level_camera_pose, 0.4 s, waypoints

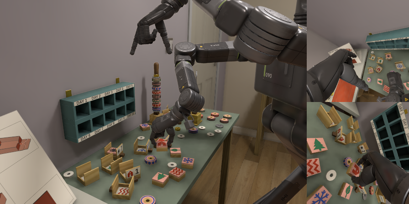R 30 416 809, 1 95 32, -100 1 0, 24, tips 15 19 124, 15 73 125, 6 45 63, -10 41 57, -22 41 51. L -8 49 716, 0 100 0, 99 0 15, 72, tips 15 12 123, 15 -105 124, 6 -43 74, -10 -40 66, -21 -39 59. Base. Camera 499, 0 29 96, 100 1 0
R507604452501595532400501500024t500500500i500500500m500500500r500500500l500500500 L498512429500600500599500515072t500500500i500500500m500500500r500500500l500500500 B500500500

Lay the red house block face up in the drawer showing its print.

R491604438491595529405500470010t501514497i501486497r500501499
